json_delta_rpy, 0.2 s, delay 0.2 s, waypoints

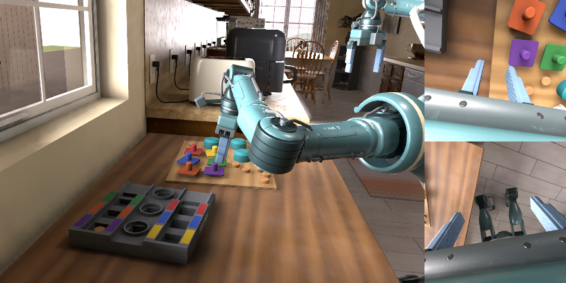R 414 -47 298, 0 0 -100, 0 -100 0, 110. L 310 498 86, 9 14 -99, 82 -57 -1, 37. Base. Camera -530 900 416, 87 -39 -30, -39 -92 4

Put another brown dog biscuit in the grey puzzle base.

{"right": {"position": {"x": 0.2, "y": -0.1, "z": 0.0}}, "left": {"position": {"x": 40.6, "y": -82.8, "z": -10.0}, "rotation": {"roll": -0.9, "pitch": 0.4, "yaw": 0.0}}, "base": {"forward": 0.3, "left": 0.1, "turn_left": 0.0}}
